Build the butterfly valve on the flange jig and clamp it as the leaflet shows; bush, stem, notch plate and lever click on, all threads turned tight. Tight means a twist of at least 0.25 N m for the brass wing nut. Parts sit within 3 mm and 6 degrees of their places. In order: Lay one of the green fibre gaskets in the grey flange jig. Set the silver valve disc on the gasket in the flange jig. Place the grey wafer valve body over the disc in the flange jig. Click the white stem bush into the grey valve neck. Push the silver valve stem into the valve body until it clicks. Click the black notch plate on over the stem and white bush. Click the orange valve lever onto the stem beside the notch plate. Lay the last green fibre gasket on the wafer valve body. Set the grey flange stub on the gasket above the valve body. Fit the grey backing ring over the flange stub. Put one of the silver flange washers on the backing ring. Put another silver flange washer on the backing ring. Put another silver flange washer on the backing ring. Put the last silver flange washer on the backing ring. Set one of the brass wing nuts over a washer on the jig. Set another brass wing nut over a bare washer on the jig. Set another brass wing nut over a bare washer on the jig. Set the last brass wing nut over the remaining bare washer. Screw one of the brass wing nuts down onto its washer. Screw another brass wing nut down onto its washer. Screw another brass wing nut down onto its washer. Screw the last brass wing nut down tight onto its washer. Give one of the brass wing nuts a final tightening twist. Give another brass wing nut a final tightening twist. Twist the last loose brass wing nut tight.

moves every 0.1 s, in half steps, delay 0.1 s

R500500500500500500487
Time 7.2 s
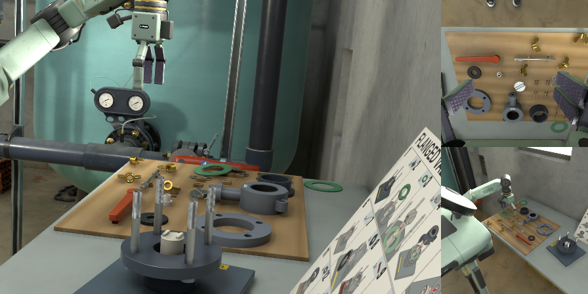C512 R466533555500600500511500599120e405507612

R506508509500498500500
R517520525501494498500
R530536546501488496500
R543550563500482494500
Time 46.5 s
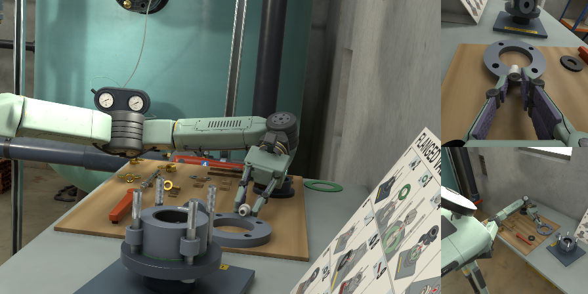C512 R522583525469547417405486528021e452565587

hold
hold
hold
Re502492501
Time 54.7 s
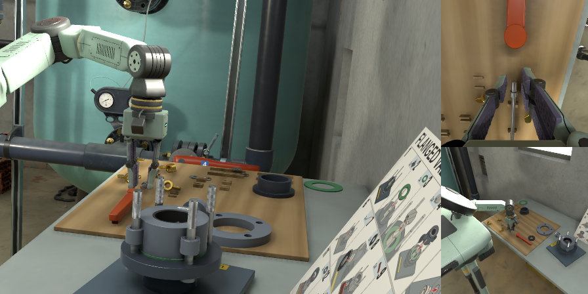C512 R468583554500600500400500509024e403517617

hold
R500500500
R500500500500500500476
hold
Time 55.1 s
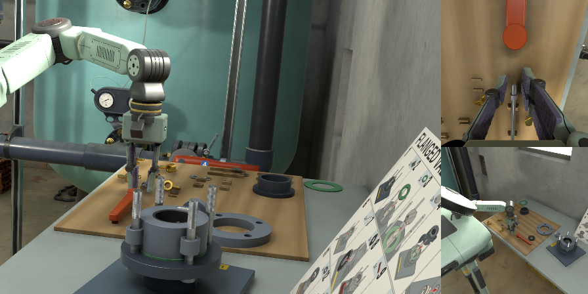C512 R468584554500600501400500509024e403517617

hold
hold
hold
hold
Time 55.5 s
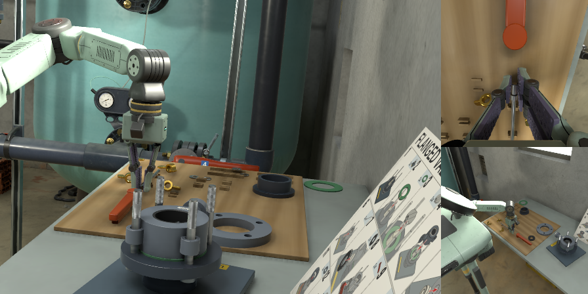C512 R468584554500600501400500509009e403517617

hold
hold
hold
hold
R502478500498496500500
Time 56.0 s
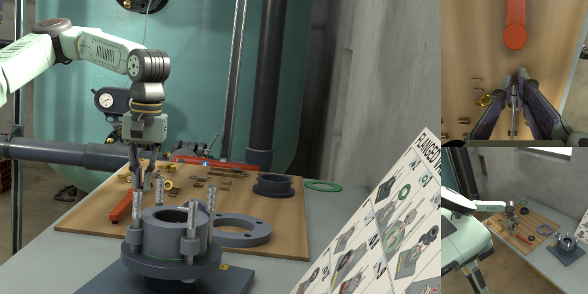C512 R468584554500600501400500509009e403517617

R507454494498488500500e502486493
R522432482500460500500e528486487
R537416468502430500500e552484477
R547406459500410500500e563472465
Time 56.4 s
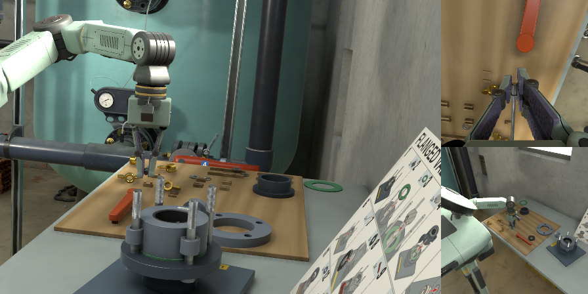C512 R471573551500600500401500488009e405515616

R552402454500402500500e565464457
R558400450500396500500e572468451
R558412450500398500500e571474447
R561426447500394500500e565466440
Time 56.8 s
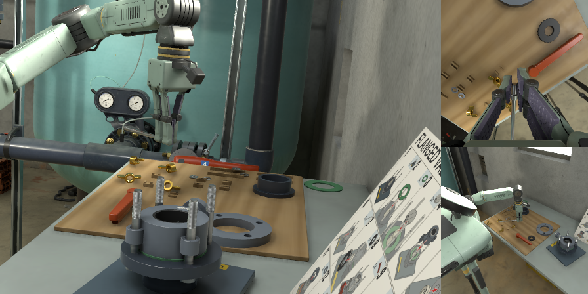C512 R482552541500600500434500425009e419509607

R561444446500394500500e565474438
R566468442502394500500e571492439
R570496441502398500500e567500440
R575524436500394500500e567512440
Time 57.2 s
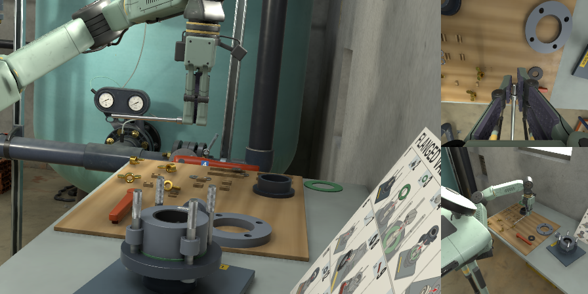C512 R496542529499600500505500400009e434504594

R573546436500396498500e564520443
R562564445500400500500e549518450
R551574456500402500500e541528465
R529578474500414498500e530540488
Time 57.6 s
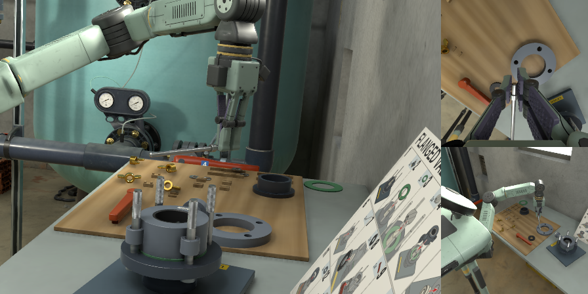C512 R510552517498600500573501431009e447507581

R509572485500430498500e514534505
R497552488500452500500
R494530485498472500500
R497514488498488500500
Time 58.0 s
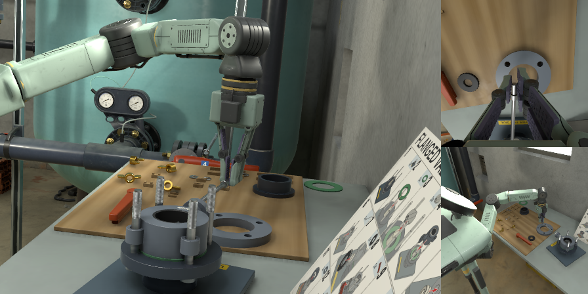C512 R512565513499600500595501470009e451513579

hold
hold
hold
R497500497
R496500493
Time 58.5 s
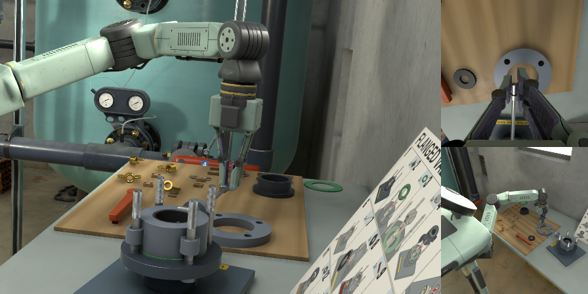C512 R512567512499600499596500473009e452514579

R495498489
R497498488
R497500488
R495500487
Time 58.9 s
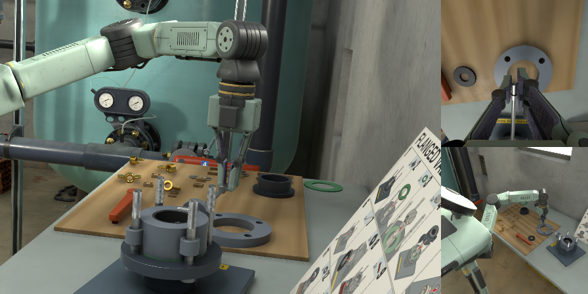C512 R511566510499600499596500473009e452513578

R500500500
hold
hold
hold
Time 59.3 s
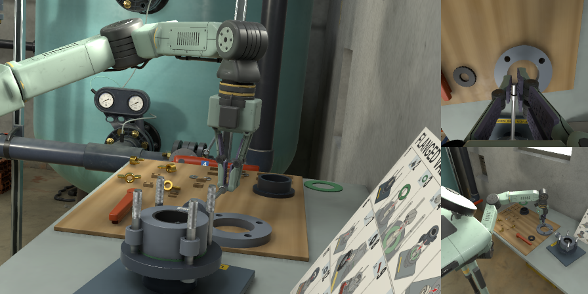C512 R511566510499600499596500473009e452513578

hold
hold
R500500502
R501500504
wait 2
R500500502
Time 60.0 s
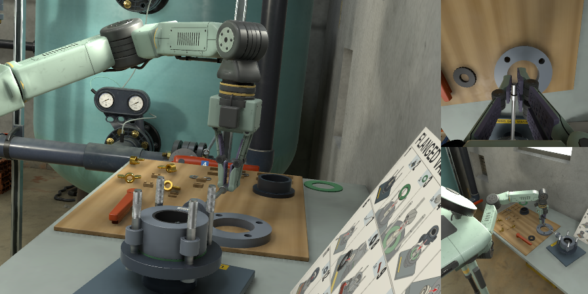C512 R511567511499600499596500473009e452514579

hold
hold
hold
R500498498
R499494494500498498500
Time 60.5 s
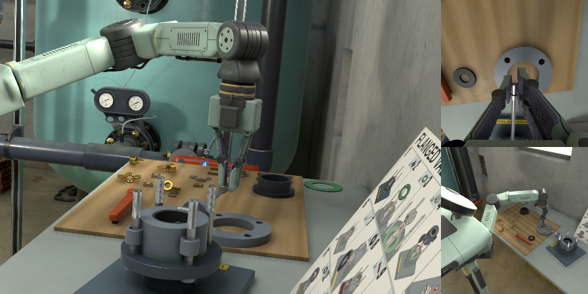C512 R511567511499600499596500473009e452514579

R498492492
R496494491
R495498489
R498500492
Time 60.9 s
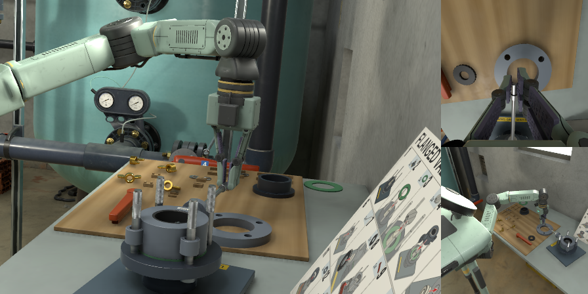C512 R511566509500600499597500474009e452513578

hold
hold
R497500486
R491502471
R489502464
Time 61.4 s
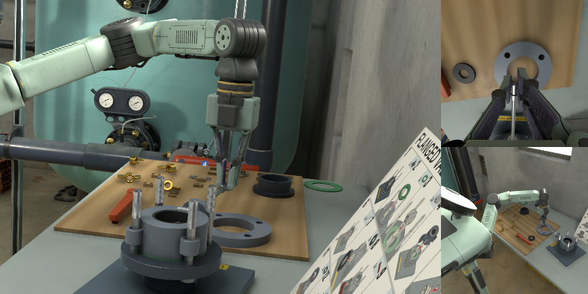C512 R510566508500600499597500474009e452513577

R489502464
R489502464
R489502464
R489502464e516516482
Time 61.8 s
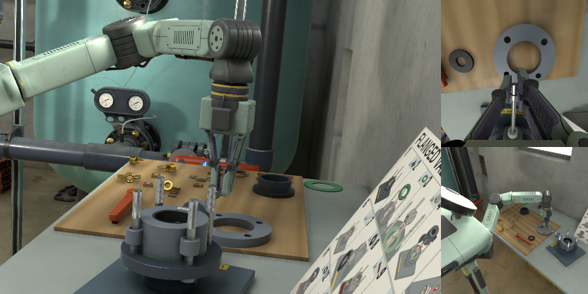C512 R508566499500600499597500474009e455512572

R489500464e520528482
R489500464e518520481
R489500466e513506478
R489500464
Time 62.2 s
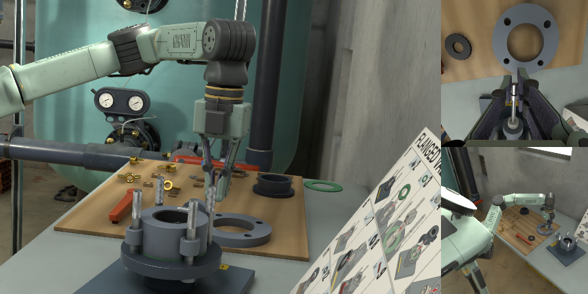C512 R506566492500600499597500474009e458515569

R489500464
R490500468
R491500473
R496500484
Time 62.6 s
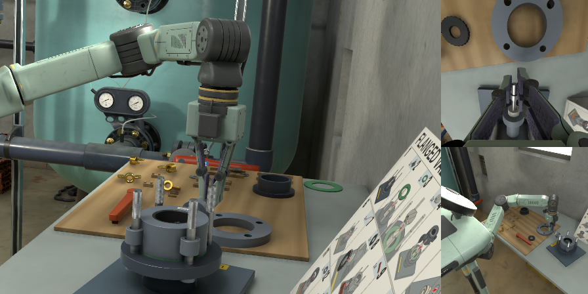C512 R503567485500600499597500474009e460515564

R499498494
hold
hold
R500500500
R499500496
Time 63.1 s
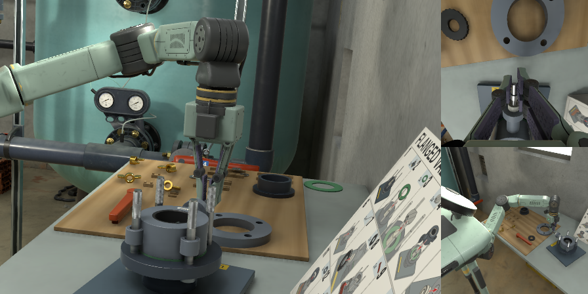C512 R503566482500600499597500474009e460515563

R498500490
R497500488
R497500488
R495500489
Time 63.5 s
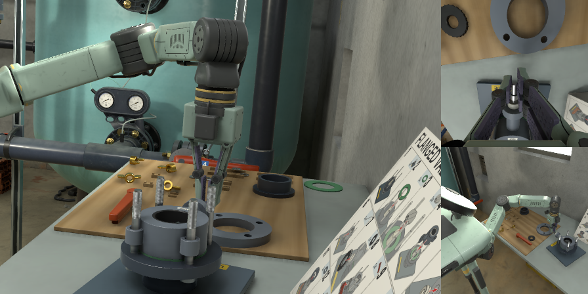C512 R502566481500600499597500474009e461515561

R495500489
R498500490
hold
R497500495
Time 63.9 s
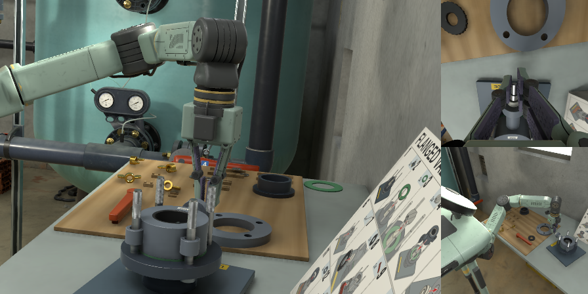C512 R502567480500600499597500474009e461515560

R498500499
R498500500
R501500504
hold
hold
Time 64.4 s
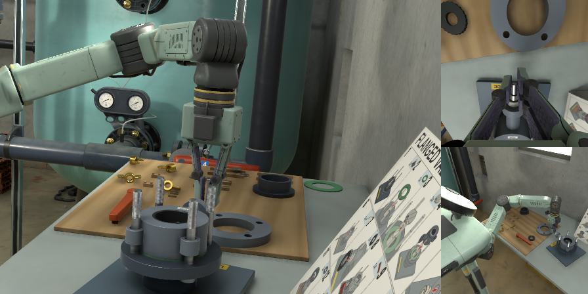C512 R502567480500600499597500474009e461515561

hold
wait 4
R500500502
hold
R500500502
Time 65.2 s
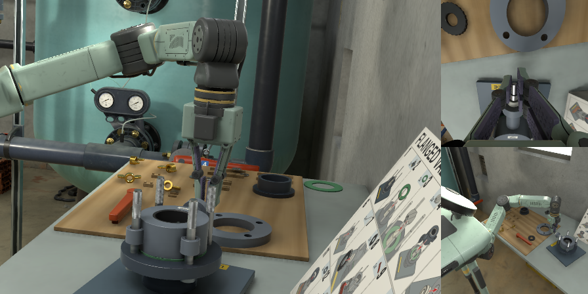C512 R502567480500600499597500474009e461515561

hold
hold
R500500502500500500515
hold
hold
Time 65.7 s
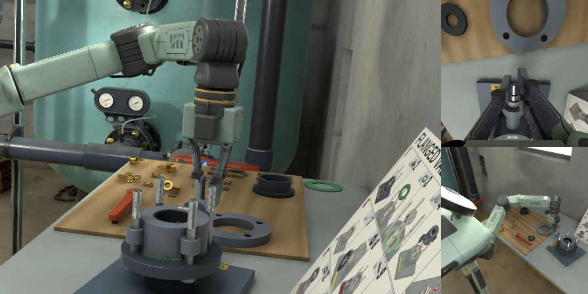C512 R502567481500600499597499474016e461515561

hold
hold
hold
R499500504
R501502527500504500500
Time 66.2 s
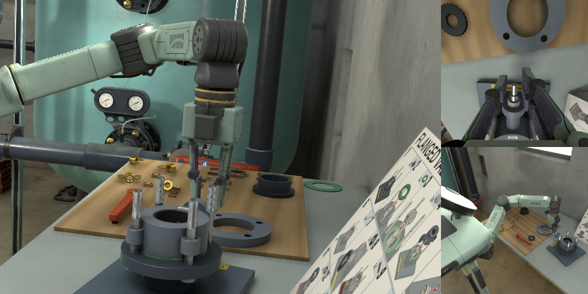C512 R502567481500600499597500474024e461515561

R498506550500514500540
R474514568500534500540
R447524577502558500540
R424532585502578500538
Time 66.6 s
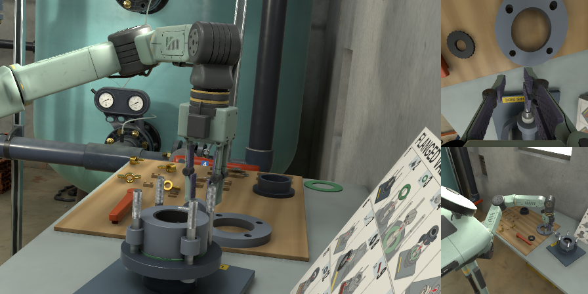C512 R497570494500600499587499451037e456517575

R416534583502584500500e454544596
R420534574502578501500e454544586
R437530559500562502500e458534564
R460528537500540502500e473526540
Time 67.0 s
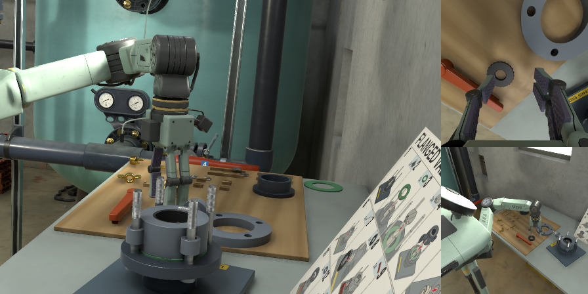C512 R480577510501600499548499412068e446525593

R480524518500520502500e488520519
R493516506e499512504
hold
hold
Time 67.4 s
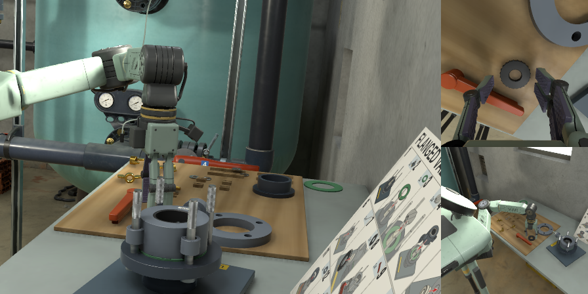C512 R478580512500600499540499408068e444528596

hold
hold
R502508500500488500500
R503516497500476500500
R501524498500482500500
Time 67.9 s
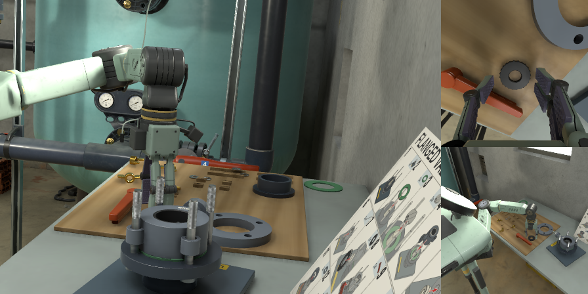C512 R478581512500600500546500411068e444528596

R500528500
R500520500
hold
hold
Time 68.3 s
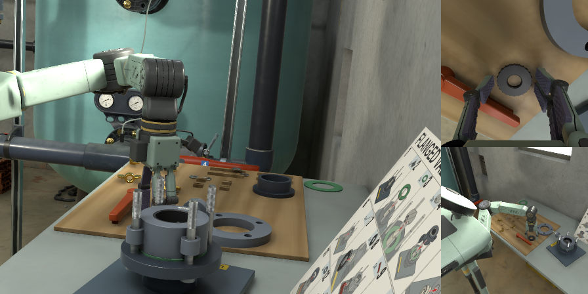C512 R478586512500600500550500414068e445530596

R500498500500500500480
hold
hold
hold
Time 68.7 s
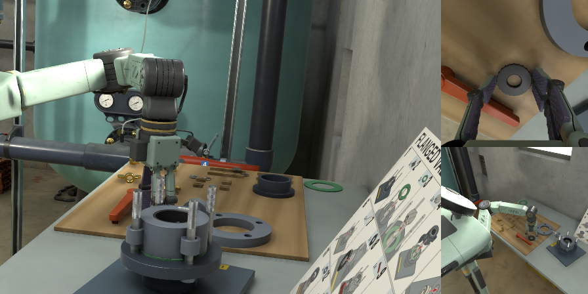C512 R478585512500600500550500414055e445529596

hold
hold
R500500500500500500492
hold
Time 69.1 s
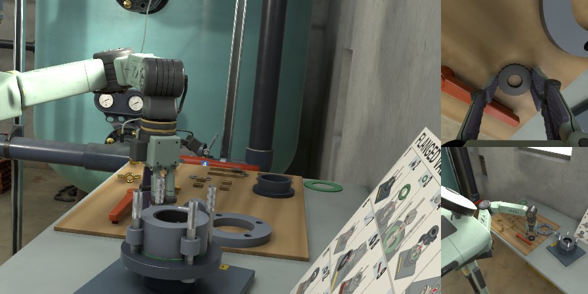C512 R478585512500600500550500414054e445529596

hold
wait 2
R504476499501500496500
R510450498500504492500
R527436491497512478500
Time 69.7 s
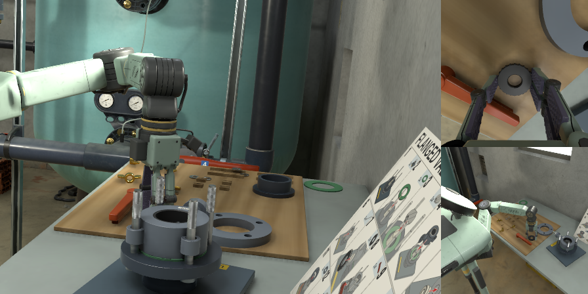C512 R479584512501600500550499414054e444528596

R549436481494520460500
R569432472490530443500
R583430469489538433500
R589438467488542429500
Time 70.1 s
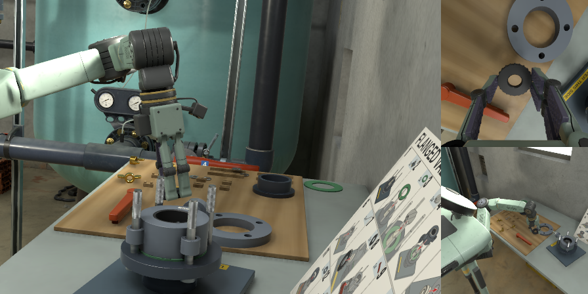C512 R488570508527596494535484408054e442523597

R586454466488546429500
R581470469489550433500
R576482473492554434500
R566492477492556436500
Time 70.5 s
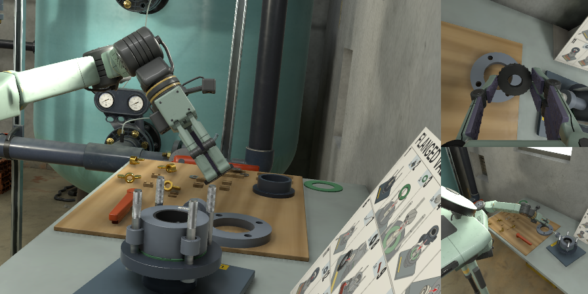C512 R506559501564571471491470405054e437531603

R559498479491556438500
R547502482492556442500
R541504481494556444500e471540518
R528502489493542454500e482498511
